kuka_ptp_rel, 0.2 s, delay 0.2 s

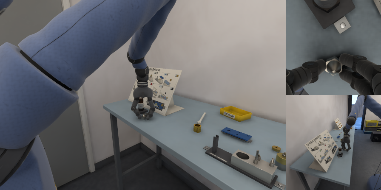R joints 131 9 -129 110 -48 28 -131, 679 38 22, -1 -1 -100, 75 -66 0, 23, tips 0 -24 176, 15 20 178, -15 22 178. Torso joints 533. Base. Camera 141 -574 389, 63 72 -28, 74 -67 -3

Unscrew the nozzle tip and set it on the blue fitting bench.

GRIP(41.5)
SET_thumb({thumb_x 0.0, thumb_y -7.1, thumb_z 0.0})
SET_index({index_x 0.0, index_y 8.4, index_z -0.1})
SET_middle({middle_x 0.0, middle_y 6.9, middle_z -0.2})
